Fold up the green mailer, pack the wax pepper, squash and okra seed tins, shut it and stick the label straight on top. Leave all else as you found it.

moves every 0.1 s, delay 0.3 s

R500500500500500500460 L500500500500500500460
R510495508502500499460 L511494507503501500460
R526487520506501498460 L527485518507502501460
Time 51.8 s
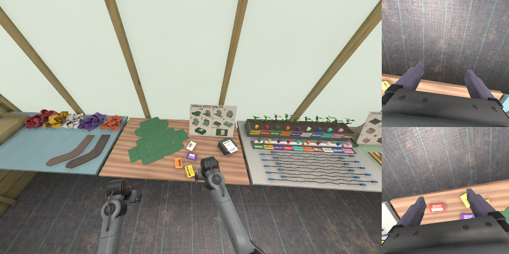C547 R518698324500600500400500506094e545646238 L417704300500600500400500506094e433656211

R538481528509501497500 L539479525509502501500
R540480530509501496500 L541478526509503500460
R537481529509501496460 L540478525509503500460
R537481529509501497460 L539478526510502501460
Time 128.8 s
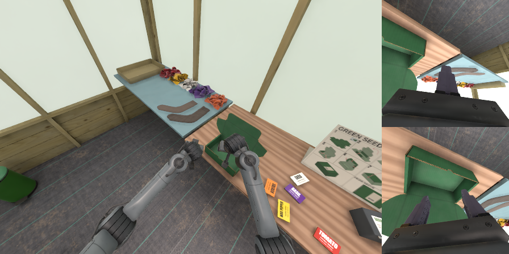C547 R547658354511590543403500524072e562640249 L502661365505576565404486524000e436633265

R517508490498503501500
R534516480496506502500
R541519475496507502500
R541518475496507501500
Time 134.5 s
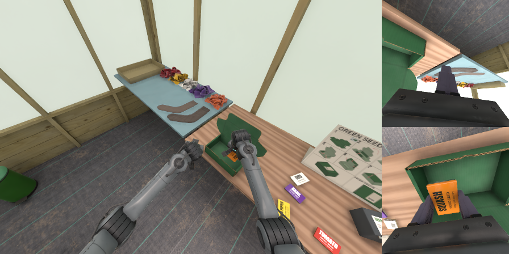C547 R562679358516598513435501576055e561629261 L502661365505576565404486523000e436633265

R500522500501500500517
R501510500
hold
hold
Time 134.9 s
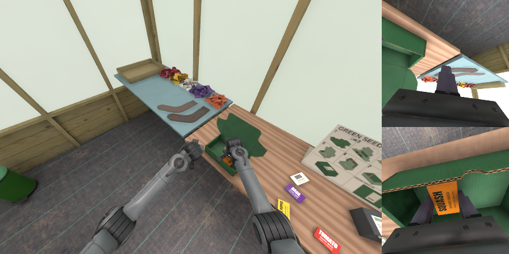C547 R561696359516598513435500576055e560628262 L502661365505576565404486524000e436633265

hold
R500500500
hold
hold
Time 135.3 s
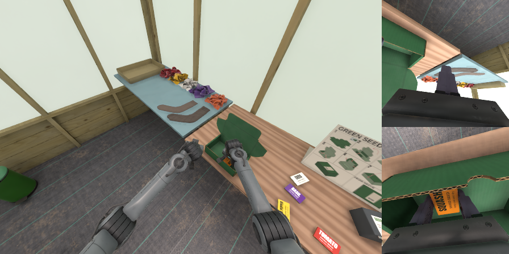C547 R561697359516598514435500576072e560628262 L502661365505576565404486524000e436633265

R500478500
R500456500
R502450499
R505456495
R515471485501496499500
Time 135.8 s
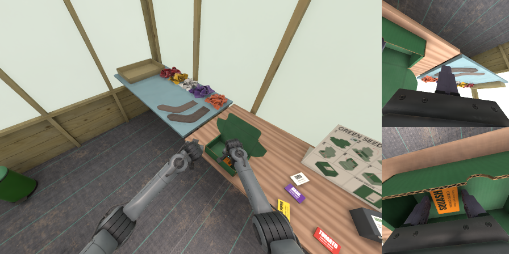C547 R561690359516598514435500576072e561630261 L502661365505576565404486524000e436633265

R526486474504492499500
R533496467505491498500
R536499465505491498500
R535500465505491498500
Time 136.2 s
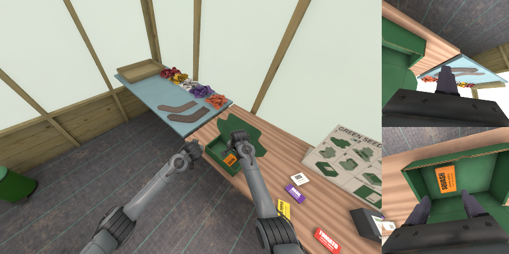C547 R566674355516597517432499573072e565636253 L502661365505576565404486524000e436633265

R534502464504491498500
R532504462502492499500
R530505460499494500500e489513472
R529507460497495500500e486510477
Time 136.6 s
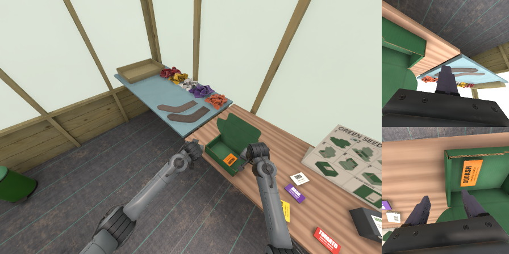C547 R581673339516595527422495562072e569647235 L502661365505576565404486524000e436633265

R528508459496496500500e486509479
R527509457496496500500
R527509457496496500500
R527509458496496500500
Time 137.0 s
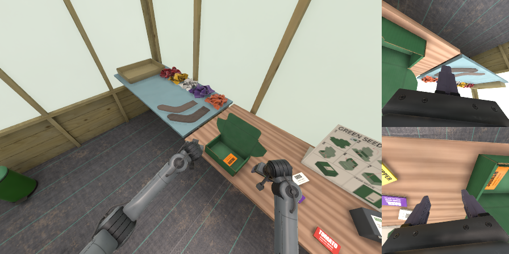C547 R596676319513595527416496554072e563653223 L502661365505576565404486524000e436633265

R527509458496496501500
R526509458496495501500
R524508461496496500500
R515505476497498500500
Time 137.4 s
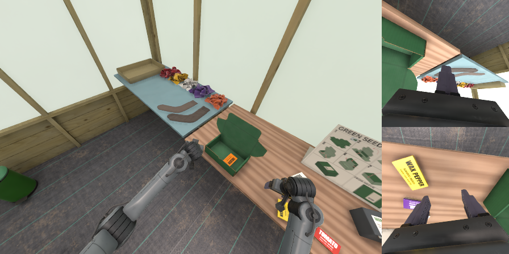C547 R607680302511597523413498549072e556655217 L502661365505576565404486524000e436633265

R505501492
hold
hold
R502516500
